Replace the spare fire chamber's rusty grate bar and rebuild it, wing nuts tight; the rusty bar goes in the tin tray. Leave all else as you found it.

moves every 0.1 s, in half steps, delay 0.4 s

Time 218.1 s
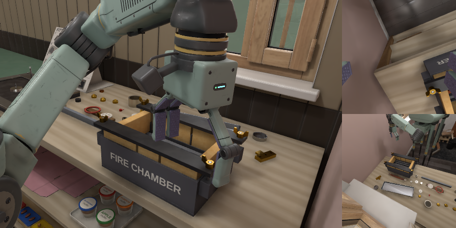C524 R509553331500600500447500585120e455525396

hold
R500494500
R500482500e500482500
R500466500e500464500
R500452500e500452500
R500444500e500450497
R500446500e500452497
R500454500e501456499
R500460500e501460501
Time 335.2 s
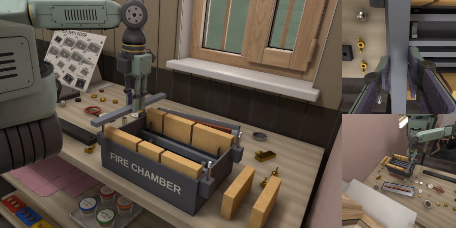C524 R477573430500600500582500442024e389520411

R501522501
R499524501
R500520500
R499516499
R500506500
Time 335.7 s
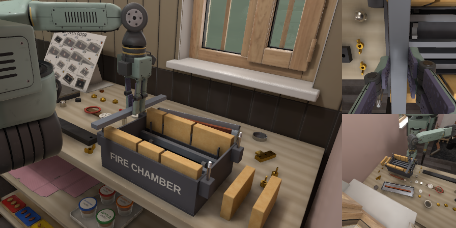C524 R477575430500600500581500442024e389521411

hold
hold
R500502500500500500512
hold
hold
hold
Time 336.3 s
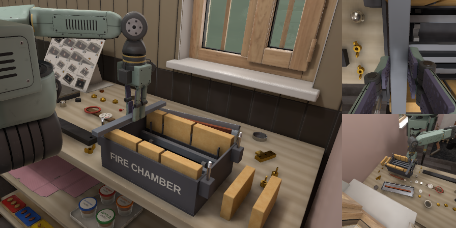C524 R477580430500600500581500442024e388523412

hold
hold
hold
hold
R500484500
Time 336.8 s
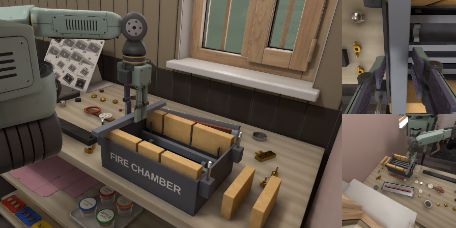C524 R477580430500600500581500442036e388523412

R500468500
R497458503
R487460507500500500489
R464472527
R440486543
R427494552
R427496552499500499500
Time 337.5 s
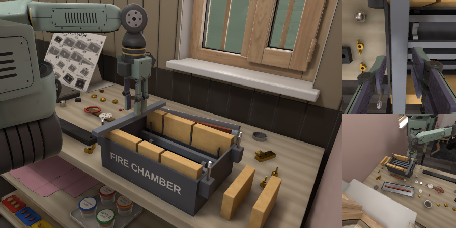C524 R476574431500600500581500442036e388521411

R451502534491500489500
R481510515482500475500
R501516501471500461500
R507520496463500449500
R508522494460500443500
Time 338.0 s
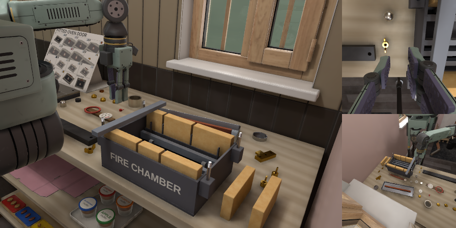C524 R461571441502600499581498442025e380524405

R508522494459500442500
R508520494459500445500
R508520494459500445500
R508520494460500443500
R507518496460500443500
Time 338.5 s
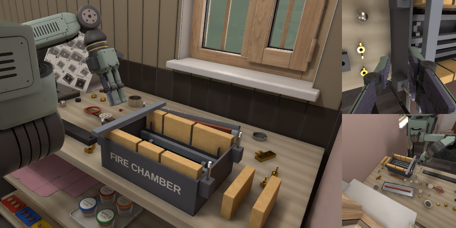C524 R461575441540587472571451449025e371545402

R507518496460500443500
R507518496459500445500
R506516497465500450500
R507512496470500458500
R517508488481500474500
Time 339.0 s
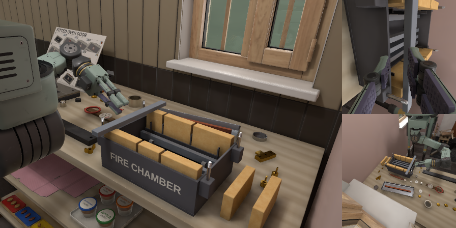C524 R463580440574542448534409475025e371575399

R528502479
R530500476
R529500478500500500500
R525500482
R521500484500500500475
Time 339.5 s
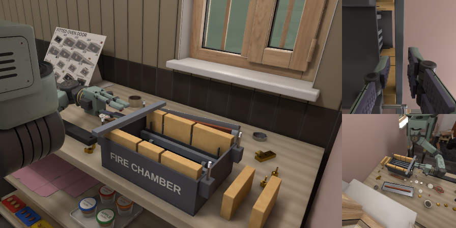C524 R466583438582500442500400500025e378599393

R511500491
hold
hold
hold
hold
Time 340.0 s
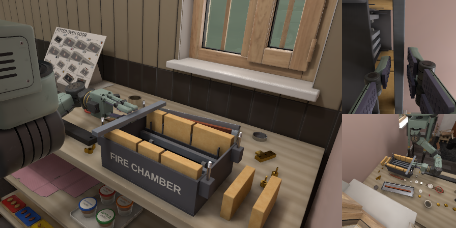C524 R472583433582500442500400500021e379602391

hold
hold
hold
hold
R500488500
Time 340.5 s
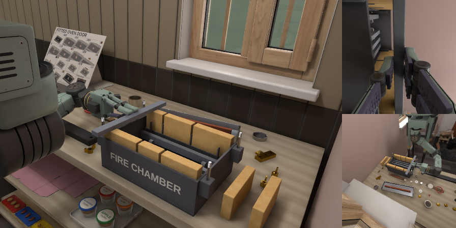C524 R473583433582500442500400500014e379602391

R500474500
R500464500503500503500
R500464500506500508500
R500468500515500522500
R499474501527500536500
R497478500535500547500
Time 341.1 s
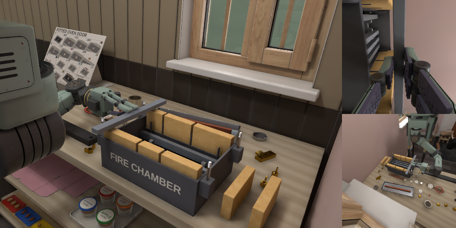C524 R473581433582501442501400499014e379601392

R497478500538500553500
R496478502540500554500
R494476503541500555500
R494476503540500557500
R497474503541500558500
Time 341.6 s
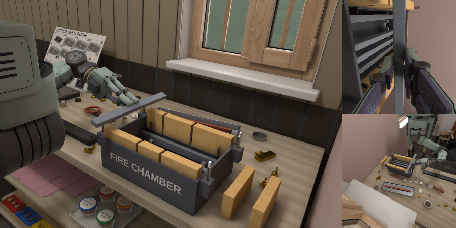C524 R472574433576537446530407479014e373583398

R497474503540500557500
R494474503541500555500
R494474503538500553500
R496474502535502550500
R497480503527500536500
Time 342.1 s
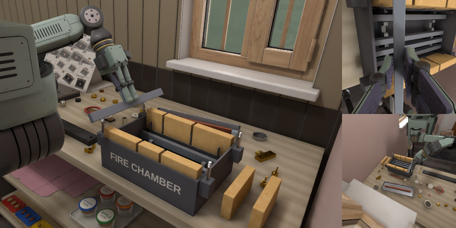C524 R472569434543585469569447451014e373548404

R497486503518500522500
R497490500509500511500
hold
hold
hold
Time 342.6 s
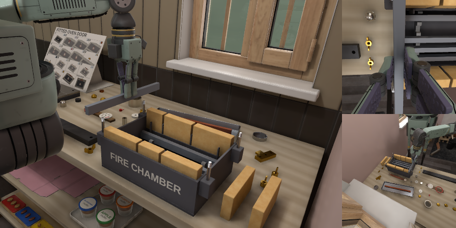C524 R471565435504600498582495443014e384519406

R506490497500508500500
R515484492500520500500
R532478483500536500500
R546480477500552500500
R557492471500562500500
R560510471500566500500
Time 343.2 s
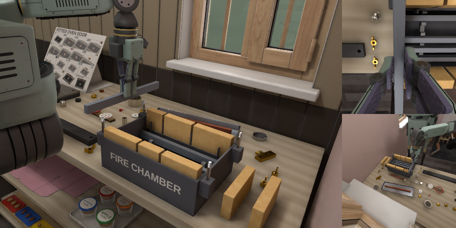C524 R471564434501600500581499441014e386516406

R560522469500568500500
R561526467501570499500
R560524469501566499500
R563526468500568500500
R561526470500566500500
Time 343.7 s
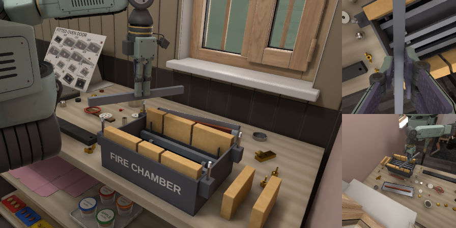C524 R483562429500600499546499411014e395519414

R557528471500566497500
R550532473500566497500
R542536479500560500500
R525530488500542500500
R511522494500528500500
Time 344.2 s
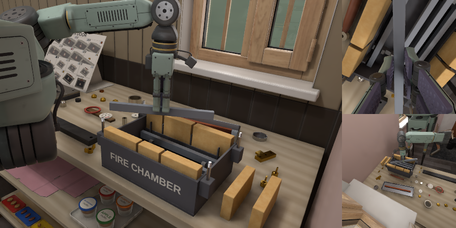C524 R499570421500600500486500401014e410526425

R501510499501512499500
hold
R500494500500500500500
hold
hold
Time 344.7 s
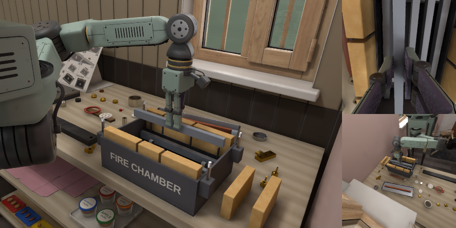C524 R507579417500600500443500418014e419533430

R499508499
R499522499
R500538500501500501500
R500546500
R500552500
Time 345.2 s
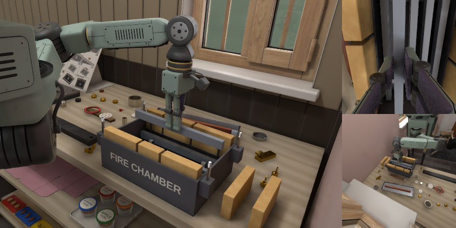C524 R508579417500600500442500419014e419534430

R499552499
R499544499
R499536499
R500526500
R499522499
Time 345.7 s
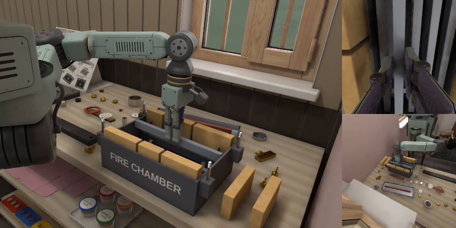C524 R508590417500600500442500419014e419538431

R500510500
hold
hold
R500502500499500501510
hold
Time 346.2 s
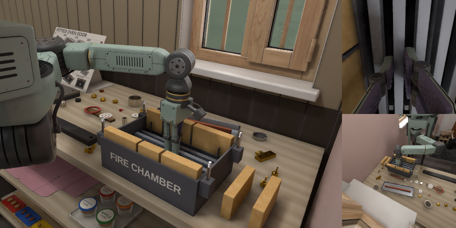C524 R507600417500600500442500419014e418543432

hold
hold
hold
hold
R500502500501500501496
R499502499
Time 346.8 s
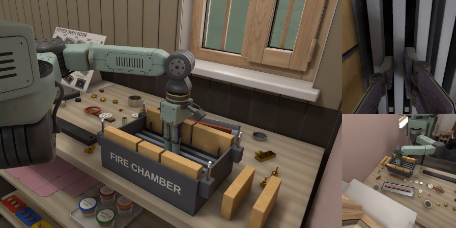C524 R508601417500600500442500419014e418544432

hold
hold
R500482500
R500462500500498500500
R503430500500494500500
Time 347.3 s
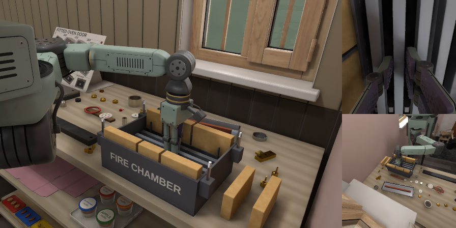C524 R507601417499600500442500419016e419543432

R507410496499486499526
R522418480500472500500
R541440462500454500500
R566470441500440500500
R583494430500432500500
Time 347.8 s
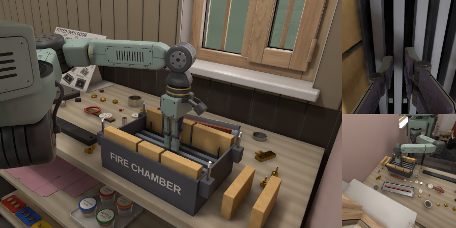C524 R507593417499600500444500417016e419539431

R591506421500430500500
R591508421500428500500e609470490
R592508419499428499500e616498491
R591508421500428497500e614504484
R590508420501428499500e612498474
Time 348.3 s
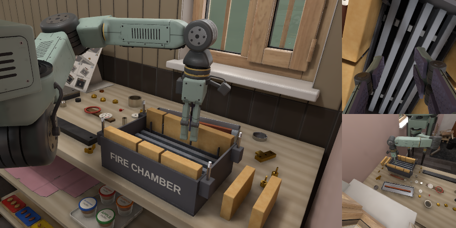C524 R520581406499600500481500402042e434526430

R590508420501428499500e614510470
R587512422499430499500e607514466
R577518433499436499500e589506461
R558518450500450497500e564500467
R536518471501468499500
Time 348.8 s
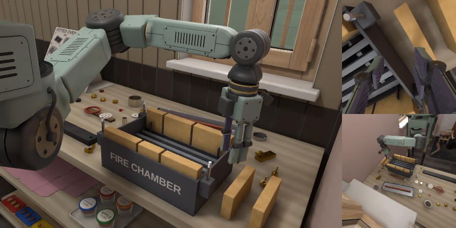C524 R543583386499600500543500410042e463523426

R515512490
R506506497499496499500
hold
hold
R499510499
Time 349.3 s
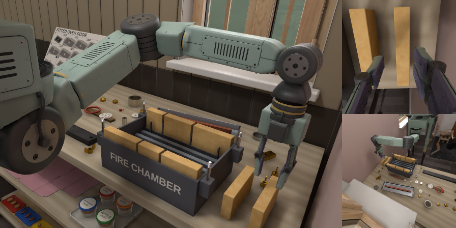C524 R560586371499600500580501440042e484524418

R499524499
R497544500
R500554500
R500548500
R500534500501500499500
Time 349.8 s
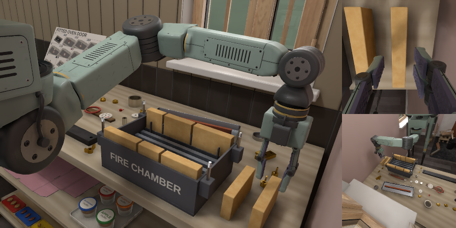C524 R561588370500600500581500442042e484525418

R499518499
hold
hold
R500498500500500500460
R500498500500500500460
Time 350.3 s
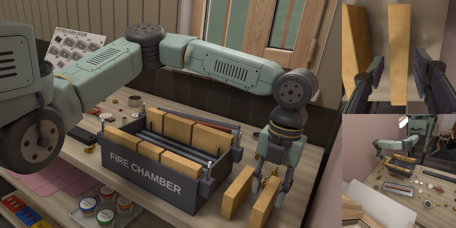C524 R561599370500600500581500442042e485530419

R500500500500500500460
hold
hold
hold
hold
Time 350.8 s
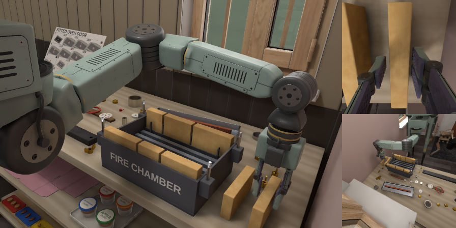C524 R561599370500600500581500442032e485530419

hold
hold
hold
R500484500
R500464500
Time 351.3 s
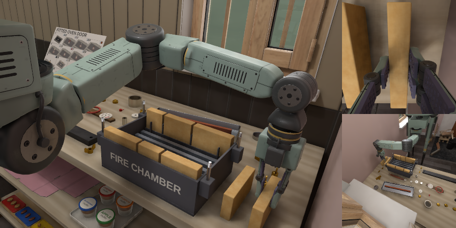C524 R561599370500600500581500442025e485530419

R501428501
R499398501
R492390506e484458493
R479398513e480486506
R454412534e455494521
